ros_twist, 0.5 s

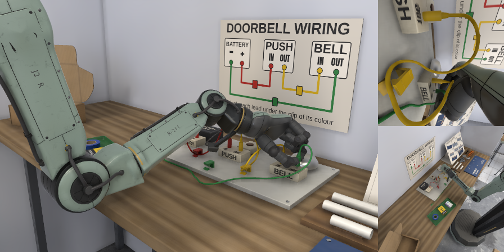R 641 -233 57, 8 -81 -58, 99 -1 15, 0, tips 22 42 129, 25 70 131, 8 53 90, -14 48 80. Camera -110 -547 377, 71 65 -29, 67 -74 0

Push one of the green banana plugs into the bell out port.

twist: {linear: {x: -0.002, y: -0.001, z: -0.014}, angular: {x: 0.00, y: 0.00, z: 0.00}}
gripper: {position: 0.000}
thumb: {thumb_x: 0.004, thumb_y: 0.039, thumb_z: -0.023}
index: {index_x: 0.006, index_y: -0.034, index_z: -0.024}
middle: {middle_x: 0.000, middle_y: 0.000, middle_z: -0.012}
ring: {ring_x: 0.000, ring_y: 0.001, ring_z: -0.015}
